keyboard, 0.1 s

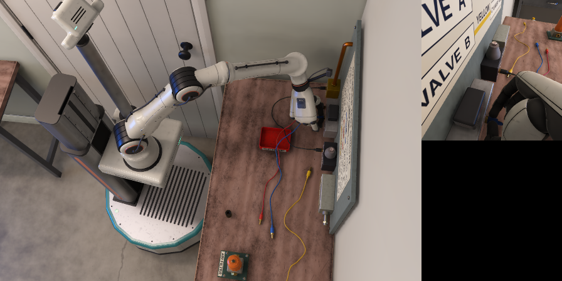R 258 1662 781, 47 87 11, -21 24 -95, 0, tips 21 52 154, 26 79 157, 9 64 89, -14 61 80, -31 59 73. Base. Camera 1739, -11 92 39, 99 11 0

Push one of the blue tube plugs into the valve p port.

> a3
